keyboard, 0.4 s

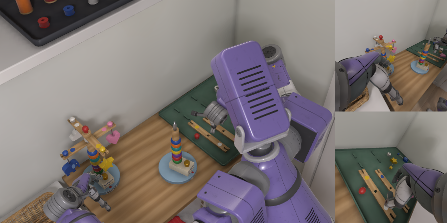R 121 1256 1099, -6 100 2, 36 0 93, 17, tips 17 24 106, 17 70 107, 6 44 74, -10 40 66. L -269 1077 684, 47 87 17, 35 0 -94, 96, tips 15 12 123, 21 -106 124, 4 -106 125, -13 -107 122. Base. Camera 1344, -4 72 69, 100 6 0

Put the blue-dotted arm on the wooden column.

R> d33 f17 w13 k1 e16 l2
